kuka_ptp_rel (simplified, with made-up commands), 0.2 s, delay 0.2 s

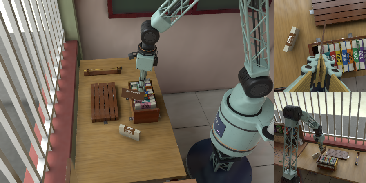R joints 8 17 123 -1 35 9, 621 -87 255, 8 -2 -100, -28 -96 0, 1. Torso joints 91. Base. Camera 798 876 1156, -12 -71 -69, -99 14 2

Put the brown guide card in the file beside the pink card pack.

PTP_REL {A1 -0.08, A2 -0.37, A3 3.30, A4 -0.10, A5 -3.01, A6 -3.83}
GRIP(0.0)
